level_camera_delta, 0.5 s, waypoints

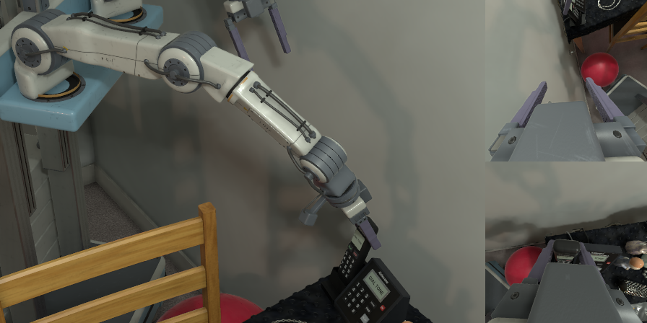R 272 943 1082, 46 87 19, 38 0 -92, 46. L 70 696 1347, 38 91 -14, -85 28 -45, 80. Camera 1085, 2 58 81, 100 -3 0

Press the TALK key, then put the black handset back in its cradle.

R499498499500500500534 L500500500
